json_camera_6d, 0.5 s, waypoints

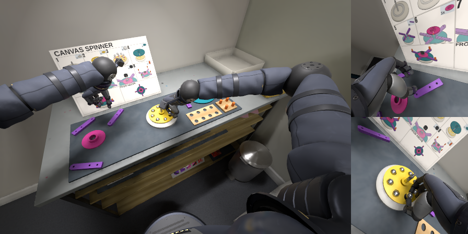R -23 -14 642, 0 67 74, -59 -60 54, 6, tips 17 32 107, 18 61 108, 6 44 67, -10 42 59, -22 41 53. L -325 -58 601, 0 68 74, 96 21 -20, 32, tips 15 -23 125, 24 -70 126, 6 -70 125, -10 -40 66, -21 -39 59. Base. Camera 1357, 0 -68 -74
{"right": {"position": [-0.023, -0.014, 0.642], "rotation": [-0.807, 0.435, -0.399, -0.590, -0.597, 0.544], "gripper": 0.006, "thumb": [0.017, 0.032, 0.107], "index": [0.018, 0.061, 0.108], "middle": [0.006, 0.044, 0.067], "ring": [-0.010, 0.042, 0.059], "little": [-0.022, 0.041, 0.053]}, "left": {"position": [-0.325, -0.058, 0.601], "rotation": [0.292, -0.705, 0.647, 0.956, 0.214, -0.198], "gripper": 0.032, "thumb": [0.015, -0.023, 0.125], "index": [0.024, -0.070, 0.126], "middle": [0.006, -0.070, 0.125], "ring": [-0.010, -0.040, 0.066], "little": [-0.021, -0.039, 0.059]}, "base": [0.000, 0.000, 0.000]}

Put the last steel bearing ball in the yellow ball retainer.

{"right": {"position": [-0.023, -0.009, 0.647], "rotation": [-0.808, 0.434, -0.399, -0.590, -0.598, 0.543], "gripper": 0.011, "thumb": [0.017, 0.027, 0.108], "index": [0.018, 0.065, 0.108], "middle": [0.006, 0.044, 0.067], "ring": [-0.011, 0.042, 0.059], "little": [-0.021, 0.041, 0.053]}, "left": {"position": [-0.325, -0.058, 0.601], "rotation": [0.292, -0.705, 0.647, 0.956, 0.214, -0.198], "gripper": 0.032, "thumb": [0.015, -0.022, 0.125], "index": [0.024, -0.070, 0.126], "middle": [0.006, -0.070, 0.125], "ring": [-0.010, -0.040, 0.066], "little": [-0.021, -0.039, 0.059]}, "base": [0.000, 0.000, 0.000]}
